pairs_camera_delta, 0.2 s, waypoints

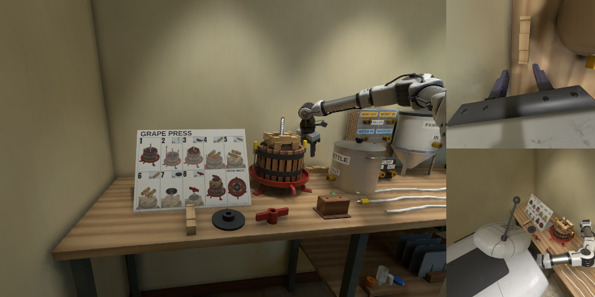R 433 18 1049, 22 85 49, 40 38 -84, 49. Base. Camera 407, 1 -97 -26

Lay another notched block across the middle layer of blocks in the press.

position x=+8 y=+29 z=+13 rotation rx=+1.3 ry=+13.9 rz=+2.3
